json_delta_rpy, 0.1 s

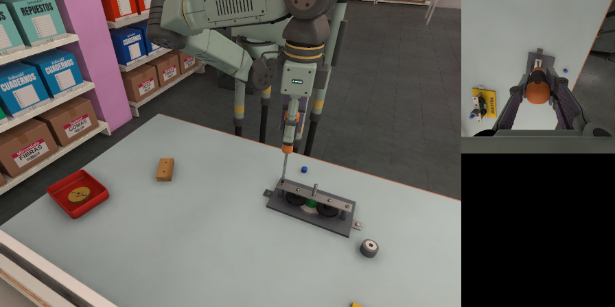R 553 275 212, 0 0 -100, -95 -31 0, 30. Base. Camera 1002 440 520, -64 -45 -63, -57 82 0

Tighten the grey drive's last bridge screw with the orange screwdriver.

{"arm": {"position": {"x": -0.1, "y": -0.1, "z": 3.0}, "rotation": {"roll": 0.0, "pitch": 0.0, "yaw": 0.8}, "grip": 0.00}}
